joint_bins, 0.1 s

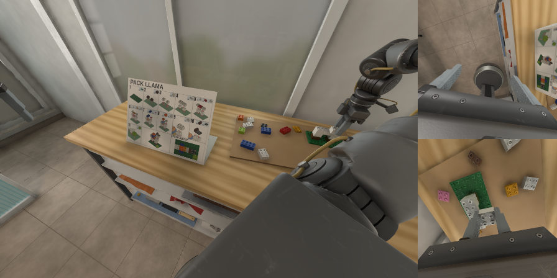R joints 28 126 -64 86 -61 33 40, 125 -780 108, 0 0 -100, -46 89 0, 31. L joints 135 -4 -146 51 -82 69 126, 608 169 303, 0 0 -100, 0 -100 0, 110. Torso joints 608. Base. Head -39 43. Camera 114 -52 489, 57 -46 -68, -63 -78 0

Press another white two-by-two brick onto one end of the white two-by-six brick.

116 123 141 122 126 130 126 1 128 128 129 128 128 128 128 255 128 128 128 128 128 128
